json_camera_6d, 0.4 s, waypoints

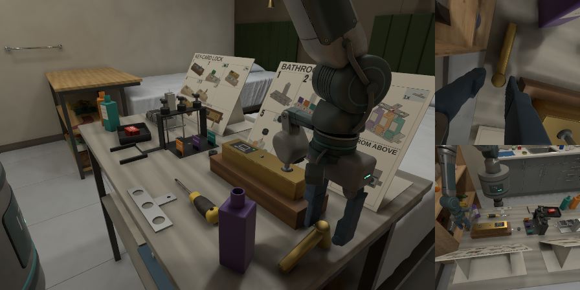R 176 134 463, -2 90 44, -57 -37 74, 42. Camera 357, -2 -91 -40
{"arm": {"position": [0.176, 0.134, 0.463], "rotation": [-0.823, 0.234, -0.517, -0.567, -0.368, 0.737], "gripper": 0.042}}

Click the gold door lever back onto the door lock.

{"arm": {"position": [0.178, 0.158, 0.469], "rotation": [-0.823, 0.235, -0.517, -0.568, -0.368, 0.736], "gripper": 0.041}}
